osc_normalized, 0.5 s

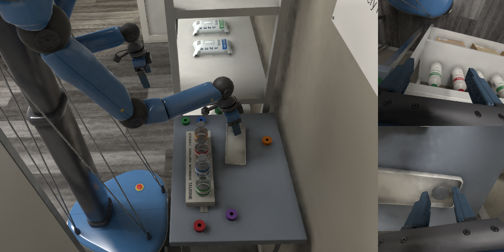R 570 -35 27, 25 4 -97, -18 98 0, 41. L 222 229 93, 15 0 -99, 0 100 0, 94. Base. Camera 390 -888 962, 0 68 -73, 100 -5 -4

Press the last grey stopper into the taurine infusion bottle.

[0.001, 0.000, 0.042, 0.000, 0.000, 0.000, 0.98, 0.000, 0.000, 0.000, 0.000, 0.000, 0.000, -1.00, 0.000, 0.000, 0.000]
